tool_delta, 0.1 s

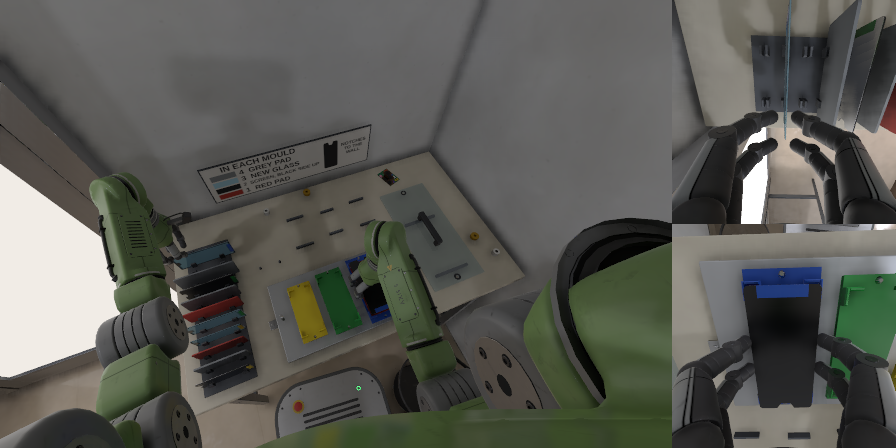R 104 788 295, 0 100 0, -93 0 -36, 71, tips 18 -43 147, 18 44 147, -18 44 147, -18 -43 147. L -437 724 364, 0 100 0, 36 0 -93, 13, tips 18 15 147, 18 -14 146, -18 -15 146, -18 15 147. Base. Head -15 58. Camera 824, 0 85 53, 100 0 0

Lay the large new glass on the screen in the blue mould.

R500500500500500500485t500504500i500495500m500495500r500504500 L500500502500500500501t500500500i500500500m500500500r500500500 B500500500
